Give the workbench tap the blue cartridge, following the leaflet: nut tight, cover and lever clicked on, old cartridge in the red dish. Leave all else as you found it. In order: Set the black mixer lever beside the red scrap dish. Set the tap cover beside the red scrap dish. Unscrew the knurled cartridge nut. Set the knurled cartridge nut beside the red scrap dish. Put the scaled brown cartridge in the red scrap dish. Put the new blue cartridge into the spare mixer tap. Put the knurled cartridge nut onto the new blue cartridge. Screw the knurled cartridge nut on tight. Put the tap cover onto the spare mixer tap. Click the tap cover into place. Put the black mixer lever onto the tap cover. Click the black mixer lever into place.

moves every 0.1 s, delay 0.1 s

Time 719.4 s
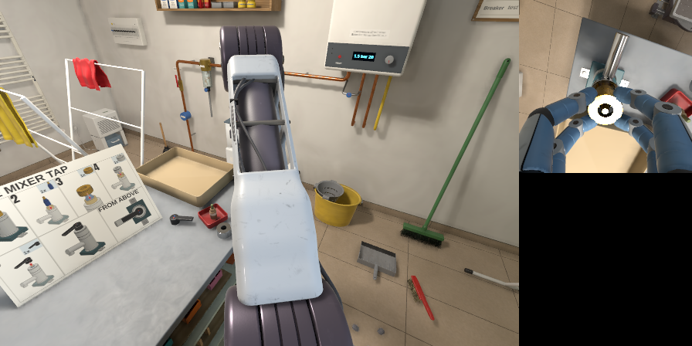C535 R481622448500600500484500401018t519483645i518517645m482517645r482483645e492517365

R496500499i503460474m503461476r503540474
R498499500i503460474m503461476r503540474
Ri503460474m503461476r503540474
R501500500i503460474m503461476r503540474
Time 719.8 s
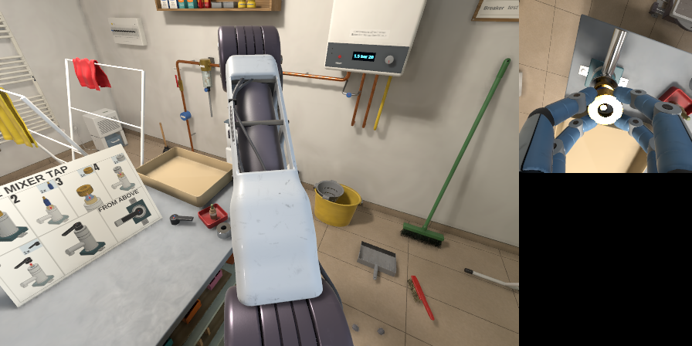C535 R479622448500600500484500401018t519483645i518517645m482517645r482483645e491517365

R504500500i503460474m503461476r503540474
R505500501i503460474m503461476r503540474
R504499501i503460474m503461476r503540474
Ri503460474m503461476r503540474
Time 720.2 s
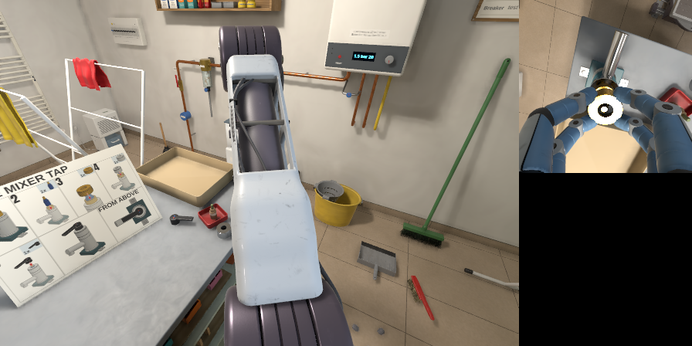C535 R481622448500600500484500401018t519483645i518517645m482517645r482483645e492517365

Ri503460474m503461476r503540474
Ri503460474m503461476r503540474
Ri503460474m503461476r503540474
Ri503460474m503461476r503540474
R500501500i503460474m503461476r503540474
R500503500i503460474m503461476r503540474
R500505500i503460474m503461476r503540474
